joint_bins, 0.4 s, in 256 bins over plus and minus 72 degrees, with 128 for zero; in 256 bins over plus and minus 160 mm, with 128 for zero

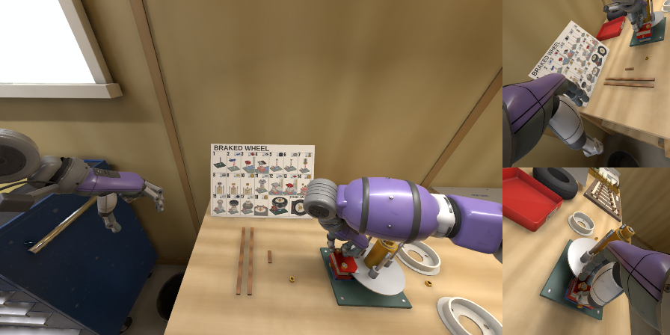R joints 100 44 -97 107 66 -111 160, 442 -245 915, 0 4 -100, -12 -99 -4, 19, tips 15 30 125, 24 64 125, 6 64 125, -10 40 66. L joints 63 81 -32 121 95 -66 -10, 422 270 1068, 0 0 -100, -70 71 0, 75, tips 15 -2 125, 24 -92 126, 7 -92 126, -10 -40 66. Torso joints 466. Base. Head 1 33. Camera 159 2 1374, 84 2 -54, 2 -100 0

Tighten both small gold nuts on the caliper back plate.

136 144 114 153 98 153 77 52 128 128 128 128 128 128 128 128 128 128 128 128 128 128 128 128 128 128 128 197 128 128 128 128 128 128 128 128 128 128 128 128 127 128 128 128 128 128
